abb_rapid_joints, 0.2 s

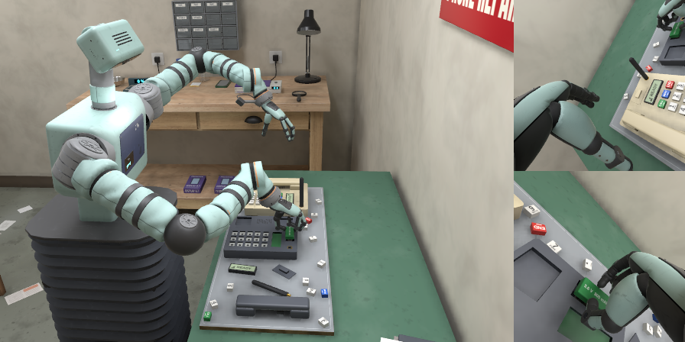R joints 64 36 -60 99 64 -101 106, 545 -72 53, 0 1 -100, 100 -8 0, 11, tips 14 22 91, 15 54 92, 5 37 53. L joints 93 89 -81 118 101 -58 46, 492 253 216, 0 0 -100, -91 42 0, 81, tips 13 10 103, 18 -89 104, 3 -90 105. Torso joints 258. Base. Camera 578 -1141 756, -10 90 -43, 99 10 -3
T_ROB_R: MoveAbsJ [64.4,35.9,-59.7,98.8,63.6,-101.2,106.1], vmax, fine, tool0;
T_ROB_R: g_MoveTo 11.1;
T_ROB_R: Set_thumb [14.3,22.0,91.3];
T_ROB_R: Set_index [14.6,54.0,91.8];
T_ROB_R: Set_middle [5.4,37.5,52.9];
T_ROB_L: MoveAbsJ [92.9,89.4,-80.9,118.1,100.9,-57.9,45.9], vmax, fine, tool0;
T_ROB_L: g_MoveTo 80.6;
T_ROB_L: Set_thumb [12.7,10.3,103.3];
T_ROB_L: Set_index [17.8,-89.0,104.3];
T_ROB_L: Set_middle [3.5,-89.5,105.2];
Set_torso [258.4];
Set_base [0.0,0.0,0.0];

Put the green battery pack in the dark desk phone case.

T_ROB_R: MoveAbsJ [64.2,35.7,-59.8,98.4,63.1,-100.7,105.8], vmax, fine, tool0;
T_ROB_R: g_MoveTo 0.0;
T_ROB_R: Set_thumb [14.2,28.2,88.6];
T_ROB_R: Set_index [15.6,47.0,88.5];
T_ROB_R: Set_middle [5.5,37.5,52.8];
Set_base [0.2,0.1,0.0];
